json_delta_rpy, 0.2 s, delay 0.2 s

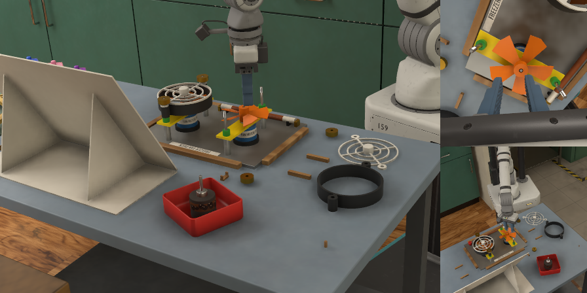R 521 -137 118, 1 0 -100, -68 -73 0, 30. Base. Camera 1481 894 699, -58 -68 -44, -74 67 -7

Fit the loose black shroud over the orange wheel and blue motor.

{"arm": {"position": {"x": 8.0, "y": 46.1, "z": -1.5}, "grip": 0.18}}
